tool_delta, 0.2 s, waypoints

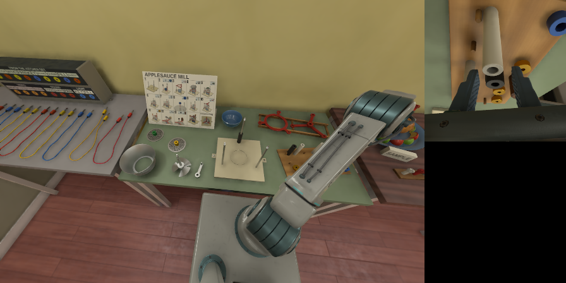R 594 576 366, -45 88 -18, 38 0 -93, 39. Base. Camera 651, 0 81 59, 100 0 0

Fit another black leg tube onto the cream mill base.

R503500504500500500500 B500500500
